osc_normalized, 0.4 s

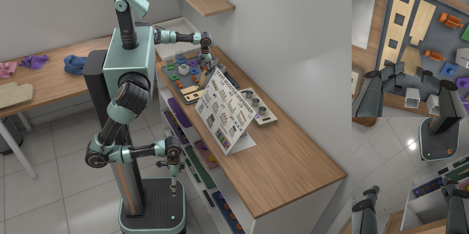R 205 -279 91, 0 -11 -99, 9 99 -11, 126, tips 0 -75 146, 12 74 147, -12 74 147. L 392 536 130, 0 1 -100, -65 76 1, 22, tips 0 20 145, 12 -20 147, -12 -18 146. Base. Camera 279 -1066 1315, -4 71 -71, 100 1 -6

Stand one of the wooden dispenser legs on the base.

[0.002, -0.001, -0.001, 0.000, 0.000, 0.000, -1.00, 0.000, 0.000, 0.000, 0.000, 0.000, 0.000, 0.000, 0.000, 0.000, -0.053, -0.025, -0.003, 0.000, 0.000, 0.000, 0.71, 0.000, 0.000, 0.000, 0.000, 0.000, 0.000, 0.000, 0.000, 0.000, 0.000, 0.000, 0.000]
